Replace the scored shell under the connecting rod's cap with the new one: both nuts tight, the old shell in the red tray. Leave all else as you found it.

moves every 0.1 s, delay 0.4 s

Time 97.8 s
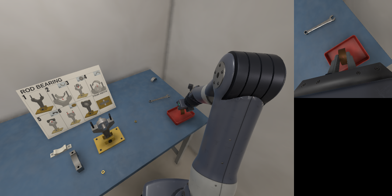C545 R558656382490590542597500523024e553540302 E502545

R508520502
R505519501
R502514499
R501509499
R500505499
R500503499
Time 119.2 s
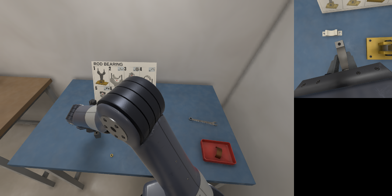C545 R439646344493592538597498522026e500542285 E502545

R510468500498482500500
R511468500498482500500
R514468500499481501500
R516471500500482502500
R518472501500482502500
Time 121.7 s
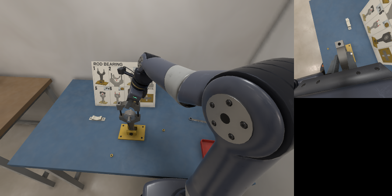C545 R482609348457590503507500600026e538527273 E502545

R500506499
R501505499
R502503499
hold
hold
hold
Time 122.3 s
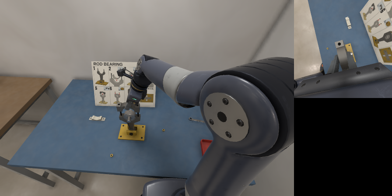C545 R482612348458591503507500600026e538527274 E502545

R501505500
R501513500
R501517499
R501515499
R501512499
R501508499
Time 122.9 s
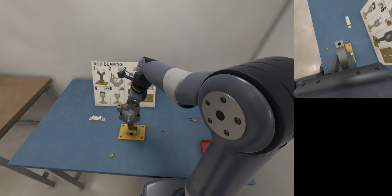C545 R482614348458591503507500600026e537527275 E502545

R502505500
R502502500
hold
hold
R501498500500500500500
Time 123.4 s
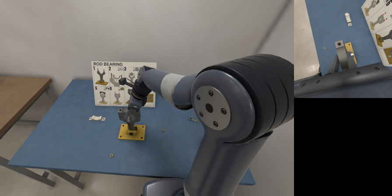C545 R482623348458591503507500600026e536528278 E502545

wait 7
R501499500500500500511
hold
hold
hold
R501498498
R501491499
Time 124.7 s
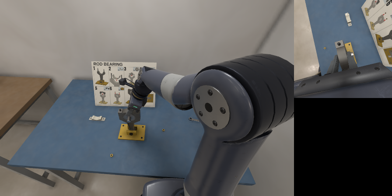C545 R482622348457590503507500600032e536528278 E502545

R502482499
R508476500501498499500
R517476501502495499500
R533483502505488500500
R547492504508481500500
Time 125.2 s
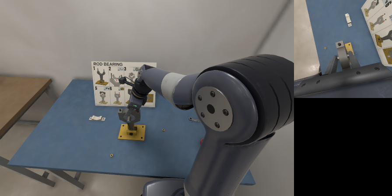C545 R482620348457590503507500600037e536528277 E502545

R551506504510477500500
R551519503511475499485
R547530502512475499500
R542537502512475498500
R535543502511475494500
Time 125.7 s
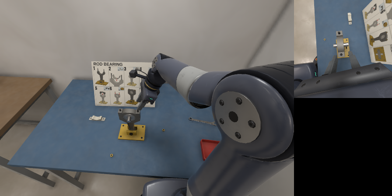C545 R498611349458591503485490598037e541527272 E502545

R530546501509475489500
R525545500507476484500
R520541500505479481500
R515541500503481479500
R513541499502482480500
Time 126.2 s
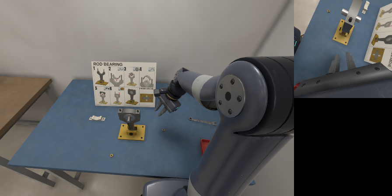C545 R520630351462593502442474577022e544528278 E502545

R509538499501487486500
R506533499500493492500
R503524499500497496500
R501514499
R501507499
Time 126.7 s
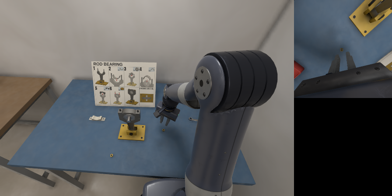C545 R529653351495600500412496548022e541533292 E502545

R501503500
R500502500
hold
hold
R501501499
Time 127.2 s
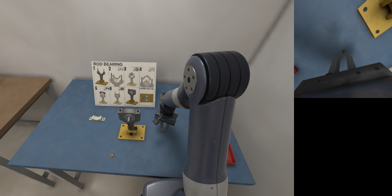C545 R530663351500600500410500544022e538537301 E502545

R500506500
R499512500
R499513500
R500511499
R501507499
R501504499
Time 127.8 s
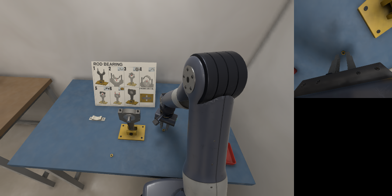C545 R530665351500600500410500544022e538538302 E502545

R501502500
hold
hold
R500499499500500500487
hold
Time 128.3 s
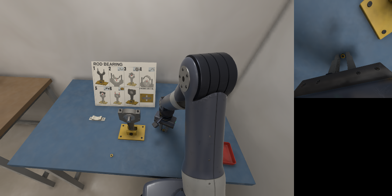C545 R530670351500600500410500544022e537541306 E502545

hold
R501500500
hold
R501500499500500500496
hold
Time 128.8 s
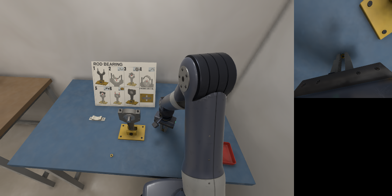C545 R530670351500600500410500544013e537541306 E502545

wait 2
R500489500
R499475500500498500500
R497460499501493501500
R495452498500488501500
R491447498500484500500
R487447498500481500500
R482448498499481500500
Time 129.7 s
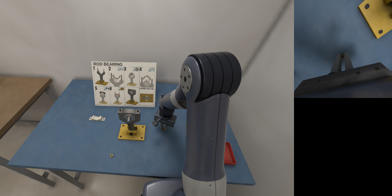C545 R530665351500600500410500543012e538538302 E502545

R479449498499481500500
R475452497500481500500
R471454496500481501500
R467456496499481501500
R464461496499482500500
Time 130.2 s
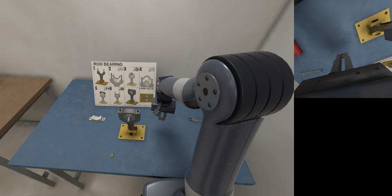C545 R524638350500600500401500515012e539530284 E502545

R463472495500485500500
R464484495500489500500
R473499497500494501500
R484510498500497501500
R493513498
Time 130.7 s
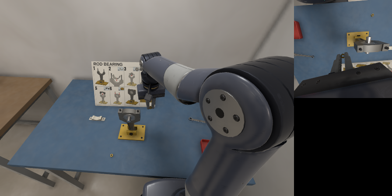C545 R507613349500600500402500480012e537527275 E502545

R498510499
R500505500
R501502500
R501501500
R501501499
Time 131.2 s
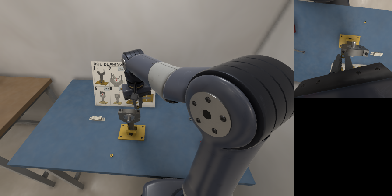C545 R494613347500600500405500469012e534528277 E502545

hold
hold
hold
R501504500
R501508500
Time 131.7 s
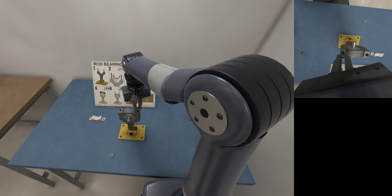C545 R494615347500600500405500469012e533528277 E502545

R501508499
R501506499
R501504499
R501502500
hold
hold
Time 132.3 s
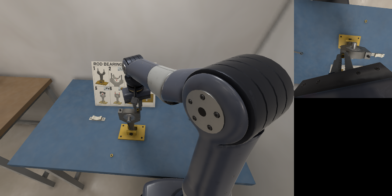C545 R494618347500600500405500469012e533529278 E502545

R501501500500514500500
R501501500500529500500
R501501500500541500500
R501501500500549499500
R501501500500552499500
R501501500500553499500
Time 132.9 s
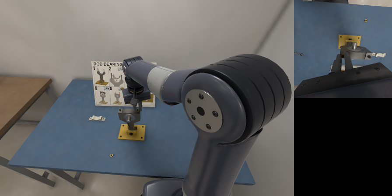C545 R494618347500600500403500476012e533529278 E502545

R501501500500554500500
R501501500500554499500
R501501500500553499500
R501501500500554499500
R501501500501554500500
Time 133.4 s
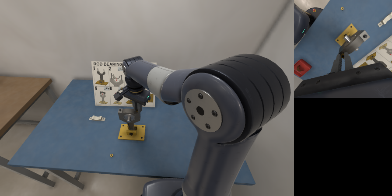C545 R494619347500600500420500560012e532529279 E502545

R501501500501554499500
R501501500500554499500
R501501500500555500500
R501501500500554500500
R501501500500554499500
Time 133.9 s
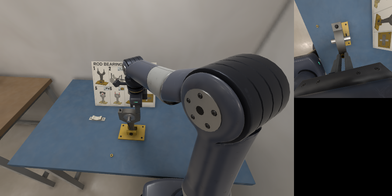C545 R494619347500600500507500600012e533529279 E502545

R501501500500554499500
R501501500501554499500
R501501500501554500500
R501501500501553500500
R501501500500554499500
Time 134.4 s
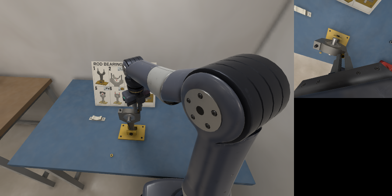C545 R494619347500600500588500548012e532529279 E502545

R501501500500555499500
R501501500500554500500
R501501500501554500500
R501501500501554499500
R501501500500552499500
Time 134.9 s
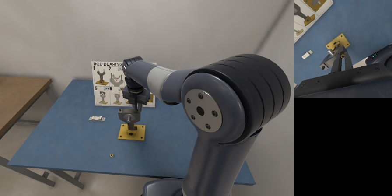C545 R494619347500600500588500452012e532529279 E502545

R501501500500543500500
R501501500500531500510
R501501500500517500509
hold
hold
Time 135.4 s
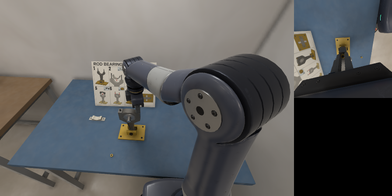C545 R494619347500600500508500400012e532529279 E502545

R501499499500498500500
R501499499500487500500
R501499499500473500500
R501499500500460500500
R501499500500452501500
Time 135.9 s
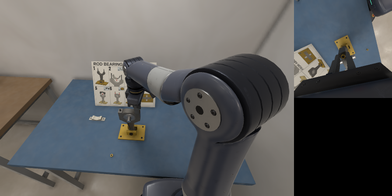C545 R494619347500600500479499402021e532529279 E502545

R501499499500448501500
R501499499500448501500
R501500500500447501500
R501500500500446500500
R501500499500448500500
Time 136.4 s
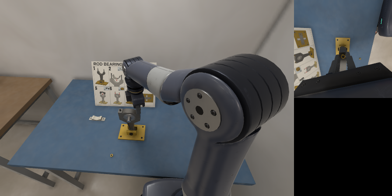C545 R494619347500600500535500406021e532529279 E502545

R500499499499448501500
R501499500499446501500
R501500500500447500500
R501500499500447500500
R501499499500446501500
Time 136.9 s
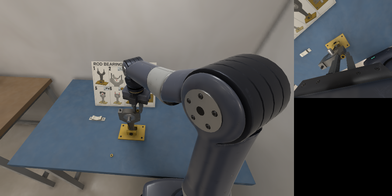C545 R494619347500600500597500477021e532529278 E502545

R501499500500447501500
R501500500500448501500
R501500500500446500500
R501499499500447500500
R501499499500447500500
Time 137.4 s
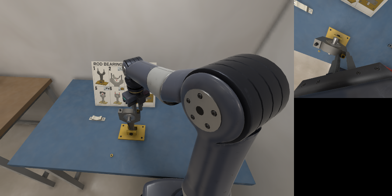C545 R494619347500600500571500570021e533529279 E502545

R501499499499446501500
R501500500499447501500
R501500500500447501500
R501499500500446501500
R501499499500447501500
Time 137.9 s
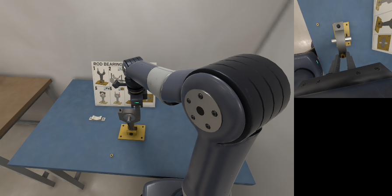C545 R494619347500600500481500598021e532529278 E502545

R501500499500447501500
R501500499500448500500
R501499500500458500500
R500499500500469501488
R501499499500483501500
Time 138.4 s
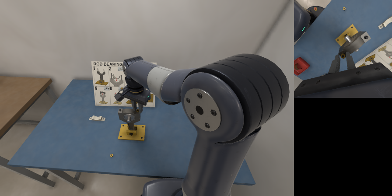C545 R494619347500600499407500538021e532529279 E502545

R501500499500492500500
hold
hold
R501500500500500500496
hold
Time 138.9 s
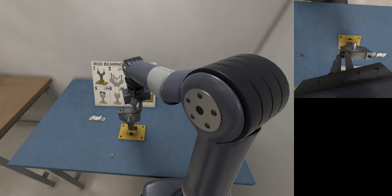C545 R494619347500600500404500471013e532529279 E502545

hold
R501500500500514500500
R501500500500529500500
R501500500501541500500
R501500500501549499500
R501500500500552499500
R501500500500553499500
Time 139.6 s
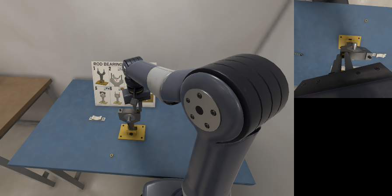C545 R494619347500600499403500476012e532529279 E502545

R501500500501553499500
R501500500501553499500
R501500500500554500500
R501500500500553500500
R501500500500552499500
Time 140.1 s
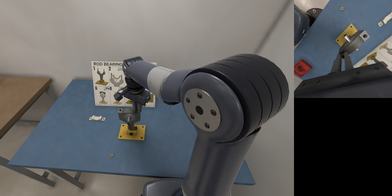C545 R494619347500600499420500561012e532529279 E502545

R501500500501553499500
R501500500501554499500
R501500500500554500500
R501500500500554500500
R501500500501552499500
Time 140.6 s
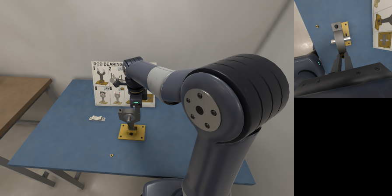C545 R494619347500600499507501600012e532529279 E502545

R501500500501553499500
R501500500500554500500
R501500500500554500500
R501500500500553499500
R501500500501553499500
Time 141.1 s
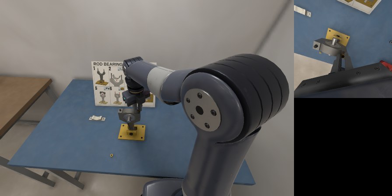C545 R494619347500600500588500548012e532529279 E502545

R501500500501553499500
R501500500501554499500
R501500500500554500500
R501500500500554500500
R501500500500552499500
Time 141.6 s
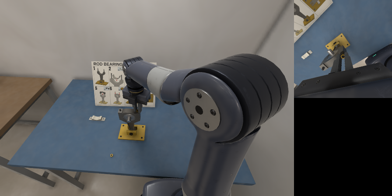C545 R494619347500600500588500452012e532529279 E502545

R501500500501542499500
R501499500501530499510
R501499500500516500509
hold
R501500499
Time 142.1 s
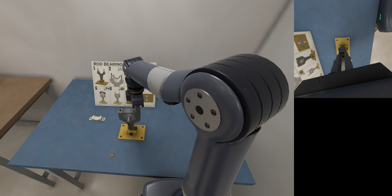C545 R494619347500600499507499400012e532529279 E502545

R501500499500498500500
R501499499500487500500
R501499500500473500500
R501500500500460501500
R501500499500451501500
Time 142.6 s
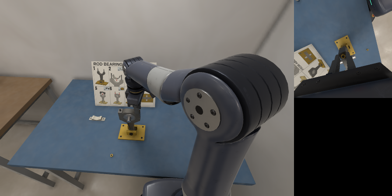C545 R494619347500600499479499402021e532529279 E502545

R501499499500448501500
R501499499500447501500
R501500500500447501500
R501500500500447500500
R501499500500447500500
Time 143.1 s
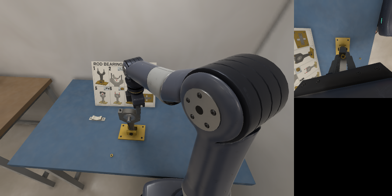C545 R494619347500600500534500406021e532529279 E502545

R500499499499447501500
R501499499499447501500
R501500500500446500500
R501500500500447500500
R501500499500448501500
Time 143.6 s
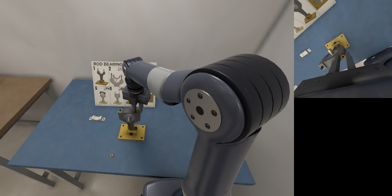C545 R494619347500600500597500477021e532529279 E502545

R501499499500447501500
R501499499500447501500
R501499500500447500500
R501500500500447500500
R501500499499447501500
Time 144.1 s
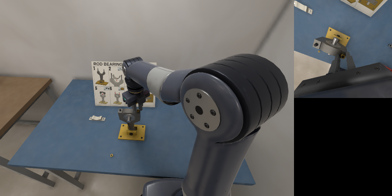C545 R494619347500600500572500570021e532529279 E502545

R501500499499448501500
R501499500500447501500
R501499500500447501500
R501499500500446501500
R501500499500447500500
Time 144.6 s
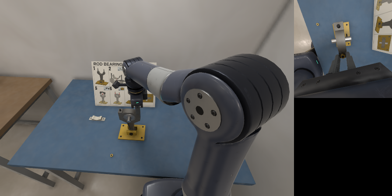C545 R494619347500600500481500598021e532529279 E502545

R501500499500447500500
R501499499500448501500
R501499500500458501500
R501499500500469501488
R500500500500482500500
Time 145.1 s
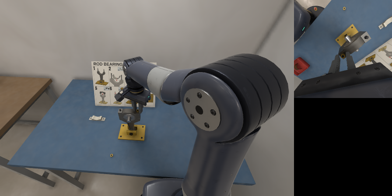C545 R494619347500600499407500538021e532529279 E502545

R501500499500493500500
hold
hold
R501500499500500500496
hold
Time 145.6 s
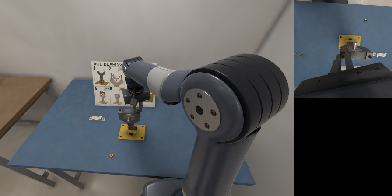C545 R494619347500600500404500471013e532529279 E502545

hold
R501499499500513500500
R501499499500528500500
R501500499500541500500
R501500499500549499500
R501500499500552499500
R501500499500553499500
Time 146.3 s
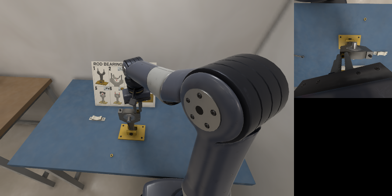C545 R494619347500600500402500482012e532529279 E502545

R501500499501554499500
R501500499500553499500
R501500499500553500500
R500500499500554500500
R500500499500553499500
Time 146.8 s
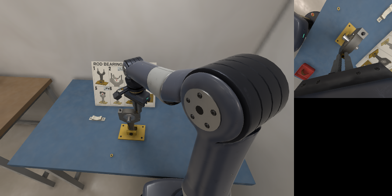C545 R494619347500600500427500568012e532529279 E502545

R500500500500553499500
R500500500500552500500
R500500500501553500500
R500500500501554500500
R501500500500553500500
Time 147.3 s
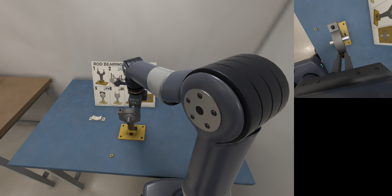C545 R494619347500600500518500598012e532529279 E502545

R501500500500553500500
R501500500501554499500
R501500500501554499500
R501500500500552499500
R501499500500553500500
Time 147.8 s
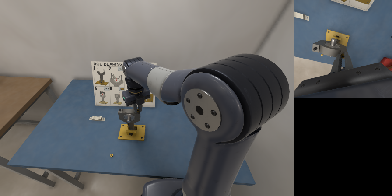C545 R494619347500600499592501539012e532529279 E502545

R501499500501553500500
R501499500501554499500
R501499500500554499500
R501499500500553499500
R501499500501552500500
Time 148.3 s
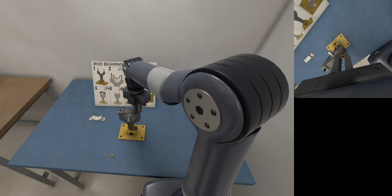C545 R494619347500600500583500444012e532529279 E502545

R502499500501543500500
R502499500500530500510
R502499500500517499509
hold
R500500499
